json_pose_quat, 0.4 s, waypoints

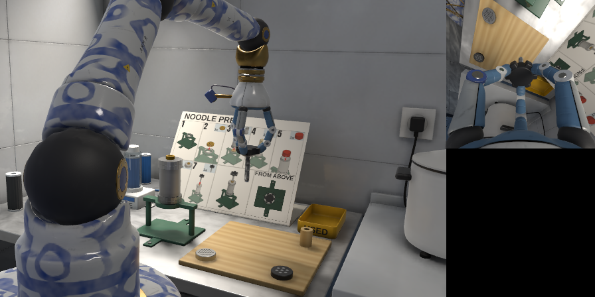R 607 -11 1015, 0 -1 -100, 100 -4 0, 36, tips 0 -25 146, 23 13 147, -23 14 147. Base. Camera -317 -340 1202, 90 38 -19, 40 -92 4
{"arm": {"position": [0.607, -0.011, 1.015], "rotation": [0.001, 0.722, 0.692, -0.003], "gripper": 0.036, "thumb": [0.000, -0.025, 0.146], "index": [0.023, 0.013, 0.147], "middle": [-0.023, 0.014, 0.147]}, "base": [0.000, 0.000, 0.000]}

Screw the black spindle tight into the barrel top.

{"arm": {"position": [0.585, 0.117, 1.080], "rotation": [0.000, 0.552, 0.834, -0.004], "gripper": 0.021, "thumb": [0.000, -0.008, 0.139], "index": [0.002, 0.001, 0.136], "middle": [-0.003, 0.001, 0.136]}}
